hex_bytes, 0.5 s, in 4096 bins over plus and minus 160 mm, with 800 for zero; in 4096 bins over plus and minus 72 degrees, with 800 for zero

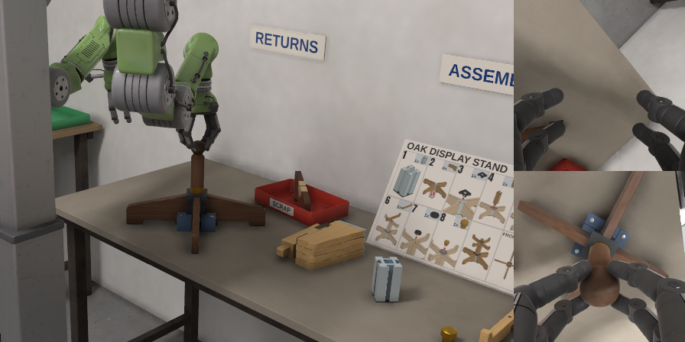R -130 528 1769, 0 100 0, -84 0 -54, 14, tips 19 -14 145, 18 16 146, -18 18 146, -18 -17 146. L -368 497 1979, 11 95 31, -9 -30 95, 69, tips 19 43 147, 18 -42 147, -18 -43 147, -18 43 147. Base. Camera 758, 2 32 95, 100 -5 0

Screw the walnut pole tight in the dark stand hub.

7FF7FD8037FE7FEE9DFF08008008008008008008008008008008008007FE7FD7FE800800800715800800800800800800800800800800800800800800800
